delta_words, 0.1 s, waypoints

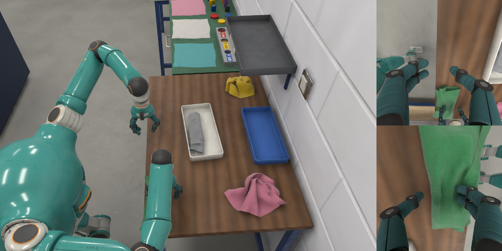R -97 1014 564, -3 100 0, -100 -3 -5, 64, tips 0 -40 146, 12 41 146, -12 41 146. L -187 928 829, 0 100 0, 100 0 6, 42, tips 0 30 146, 12 -29 147, -12 -29 147. Base. Camera 1045, -1 74 68, 100 1 0

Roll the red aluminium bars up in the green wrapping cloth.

R left 2 down 10 near 1 tipright 1 open 21t500493500i500517500m500514500 L right 0 close 1t500500500i500500500m500500500 B500500500
